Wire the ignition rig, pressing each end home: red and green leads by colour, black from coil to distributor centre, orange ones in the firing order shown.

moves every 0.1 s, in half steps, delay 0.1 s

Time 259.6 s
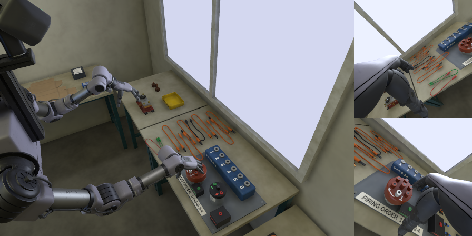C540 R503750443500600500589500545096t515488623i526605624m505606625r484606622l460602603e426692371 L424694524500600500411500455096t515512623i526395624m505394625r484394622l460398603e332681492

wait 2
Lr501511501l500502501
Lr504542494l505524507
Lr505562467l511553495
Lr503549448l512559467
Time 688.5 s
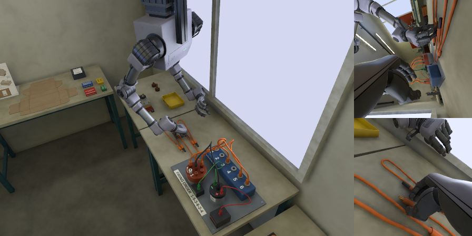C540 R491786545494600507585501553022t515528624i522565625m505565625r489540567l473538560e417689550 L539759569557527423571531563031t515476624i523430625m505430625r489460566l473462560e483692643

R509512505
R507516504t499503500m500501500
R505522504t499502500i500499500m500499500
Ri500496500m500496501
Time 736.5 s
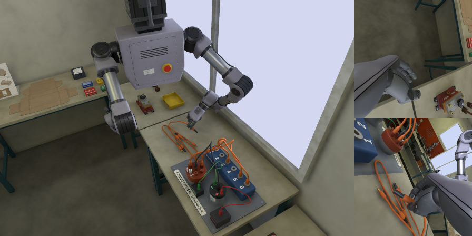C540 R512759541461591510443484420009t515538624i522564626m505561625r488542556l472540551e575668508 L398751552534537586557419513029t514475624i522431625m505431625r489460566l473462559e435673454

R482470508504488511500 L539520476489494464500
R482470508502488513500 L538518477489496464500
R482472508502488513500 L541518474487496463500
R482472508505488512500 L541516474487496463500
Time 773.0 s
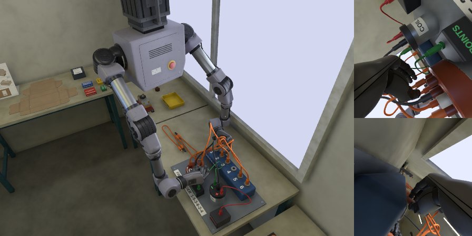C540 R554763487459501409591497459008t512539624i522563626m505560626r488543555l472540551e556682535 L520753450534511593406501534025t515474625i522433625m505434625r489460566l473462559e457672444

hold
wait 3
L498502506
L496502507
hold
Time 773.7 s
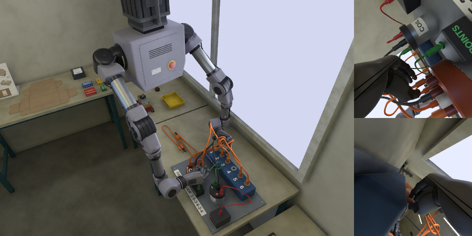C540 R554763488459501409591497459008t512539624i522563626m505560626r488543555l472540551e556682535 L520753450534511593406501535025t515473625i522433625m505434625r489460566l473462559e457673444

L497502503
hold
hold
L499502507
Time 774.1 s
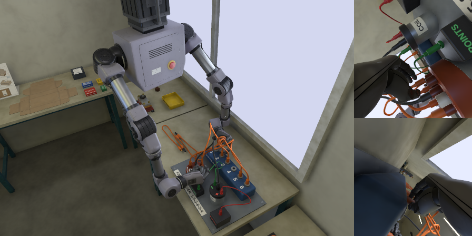C540 R554763488459501409591497459008t512539624i522563626m505560626r488543555l472540551e556682535 L520753451534511593406501535025t515473625i522433625m505434625r489460566l473462559e457673444

L501500508
L504500511
L504500511
L501500511
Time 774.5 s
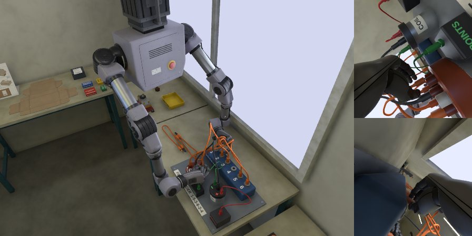C540 R554763487459501409591497459008t512539624i522563626m505560626r488543555l472540551e556682535 L521753452534511593406501535025t515473625i522433625m505434625r489460566l473462559e458672444

hold
hold
Lt500498500i500501500
Lt500495500i500505500m500504500
Lt500495500
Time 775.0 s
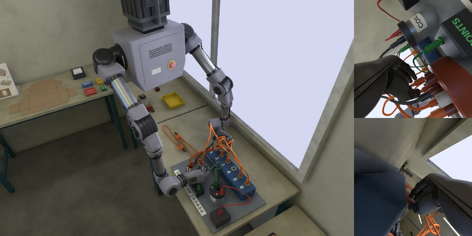C540 R554763488459501409591497459008t512539624i522563626m505560626r488543555l472540551e556682535 L521753453534511593406501535023t515472625i522434625m505434625r489460566l473462559e458671444

Lt500495500i500505500m500505500
Lt500495500m500505500
Lt500495500i500500499m500505500
L497502503t500495500m500505500
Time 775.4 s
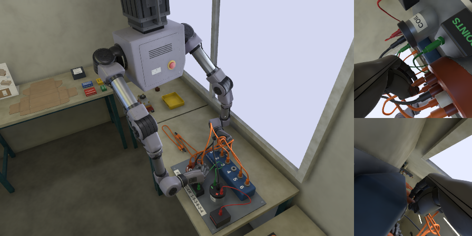C540 R554763488459501409591497459008t512539624i522563626m505560626r488543555l472540551e556682535 L521753453534511593406501535011t515465625i522438626m505440625r489460566l473462559e459671444

Lt500500499m500505500
Li500499500m500506499
Lm500506499
Lt501499500i500498501m500506500
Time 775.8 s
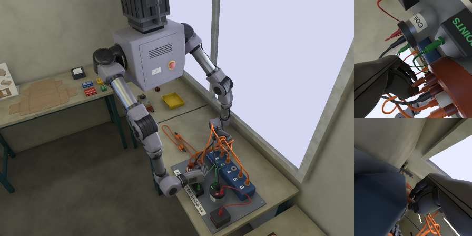C540 R554763488459501409591497459008t512539624i522563626m505560626r488543555l472540551e556682535 L521753453534511593406501535011t514466624i522437625m505444626r489460566l473462559e458671444

Lt501499500m500506499
Lt501495499i500501500m500504498
Lt502482494i499509497m500509494r500500498l500500498
Lt504471488i499514495m500514491r500500497
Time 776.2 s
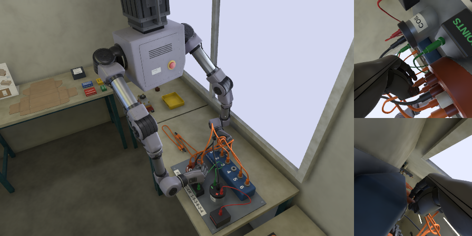C540 R554763488459501409591497459008t512539624i522563626m505560626r488543555l472540551e556683535 L521753453534511593406500535010t514466625i522437625m505446626r489460566l473462559e458671444

Lt505469486i499513495m500517491r500500497l500500497
Lr500500497
Lr500500497l500500498
Lr500500497l500500498
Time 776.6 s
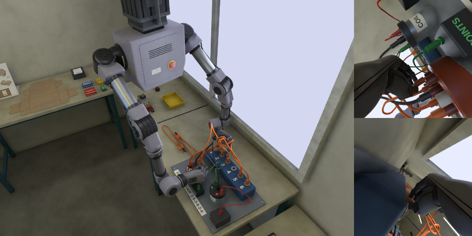C540 R554763487459501409591497459008t512539624i522563626m505560626r488543555l472540551e556682535 L521753453534511593406500535005t513463624i522441624m505446626r489460562l473462556e459671444

Li499511496r500500497l500500498
Lm500517491r500499497l500499498
Lr500499497l500499498
Lt505470486l500499498
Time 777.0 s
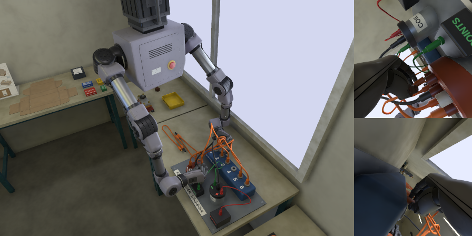C540 R554763488459501409591497459008t512539624i522563626m505560626r488543555l472540551e556682535 L521753453534511593406500535005t513463624i522441624m505446626r488459558l473462554e459671444

Lt506468484i499513495m500518490r500499499l500499498
L497506503t508457474i498519492m500524485
L496512502t508456473i498520491m500525484r500498499l500499499
L496518502t509456472
L495520503t509455472i498520491m500525484
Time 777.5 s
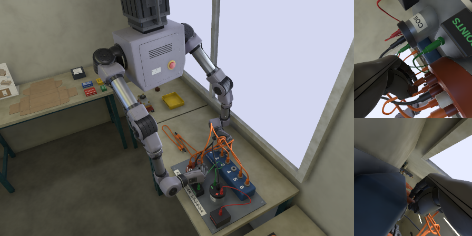C540 R554763487459501409591497459008t512539624i522563626m505560626r488543555l472540551e556682535 L521753453534510593406501534004t513463624i521442624m505447626r488458557l472460551e458672445

L493520505
L493516505
L492518506
L490520505
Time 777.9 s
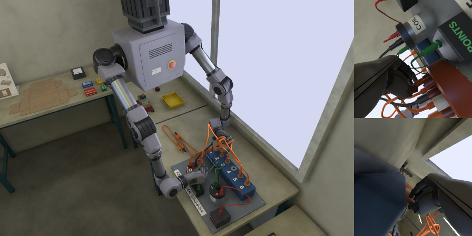C540 R554763487459501409591497459008t512539624i522563626m505560626r488543555l472540551e556683535 L521755452534510593406501534004t512463623i521442624m505446626r488457556l472460551e456676447

L490522505
hold
hold
Lt512454472i498520491m500527483
